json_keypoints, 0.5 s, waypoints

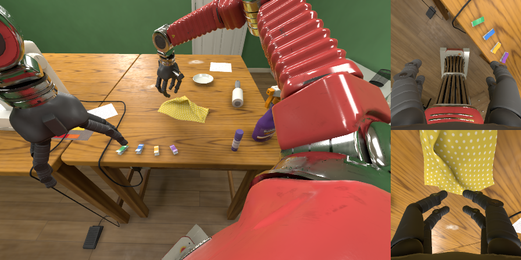R 635 -400 64, 18 -5 -98, -7 100 -6, 28, tips 18 -23 146, 18 21 146, -18 21 147, -18 -22 147. L 399 -13 166, 0 0 -100, 0 -100 0, 126, tips 18 74 147, 18 -74 147, -18 -74 147, -18 74 147. Camera 94 -56 441, 50 -48 -72, -69 -72 0
{"right": {"points": [612.9, -394.2, 181.8, 636.4, -423.8, 65.4, 633.1, -375.8, 62.5], "thumb": [18.2, -23.3, 146.5], "index": [18.4, 20.9, 146.3], "middle": [-18.4, 21.5, 146.7], "ring": [-18.4, -21.6, 146.6]}, "left": {"points": [399.1, -13.1, 286.4, 398.9, -86.2, 166.4, 398.9, 59.9, 166.4], "thumb": [18.4, 74.0, 146.6], "index": [18.4, -74.1, 146.5], "middle": [-18.4, -74.1, 146.5], "ring": [-18.4, 74.1, 146.5]}}

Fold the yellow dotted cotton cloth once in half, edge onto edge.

{"right": {"points": [618.3, -455.6, 182.6, 646.1, -476.3, 64.8, 634.4, -425.5, 64.6], "thumb": [18.2, -24.1, 146.5], "index": [18.4, 24.1, 146.3], "middle": [-18.4, 24.8, 146.7], "ring": [-18.4, -23.5, 146.7]}, "left": {"points": [399.2, -13.3, 286.3, 399.1, -86.4, 166.3, 399.1, 59.7, 166.3]}}
